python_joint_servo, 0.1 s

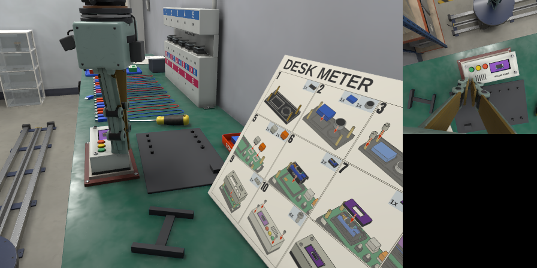R joints -17 42 103 0 34 168, 771 224 78, 1 0 -100, -48 88 0, 8. Torso joints 146. Base. Camera 1214 -178 346, -48 79 -40, 85 52 1
arm.servo_j([-0.292, 0.731, 1.806, 0.002, 0.596, 2.929])
arm.gripper.move(0.008)
torso.move(0.146)
base.move(0.000, 0.000, 0.000)

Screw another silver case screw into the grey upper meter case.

arm.servo_j([-0.293, 0.733, 1.805, 0.001, 0.597, 2.927])
arm.gripper.move(0.018)
